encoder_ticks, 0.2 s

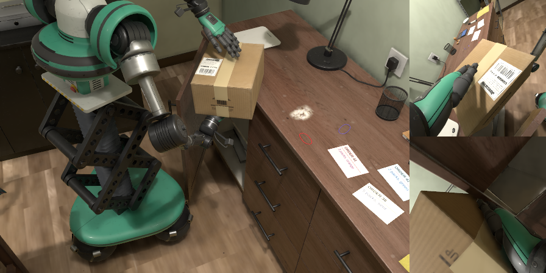R joints -16 46 -28 88 46 71 169, 374 -327 856, 43 9 90, 88 16 -44, 30, tips 57 104 74, 26 144 97, 4 153 102, -18 145 97, -40 123 85. L joints 89 3 -85 88 79 -61 6, 398 -210 959, -2 6 -100, -20 98 6, 28, tips 56 -104 74, 27 -144 97, 5 -150 105, -18 -145 98, -40 -123 85. Torso joints 256. Camera -499 -1064 1764, 49 50 -71, 69 -72 -3
1861,2574,1727,3047,2572,2853,3970,30,57,104,74,26,144,97,4,153,102,-18,145,97,-40,123,85,3063,2081,1079,3045,2952,1355,2121,28,56,-104,74,27,-144,97,5,-150,105,-18,-145,98,-40,-123,85,256

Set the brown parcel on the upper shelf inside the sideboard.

1859,2577,1729,3053,2575,2850,3969,29,54,104,74,27,143,97,4,153,102,-18,145,97,-40,122,86,3049,2088,1069,3073,2955,1345,2114,30,56,-104,75,27,-144,97,5,-154,102,-18,-145,98,-40,-123,85,256
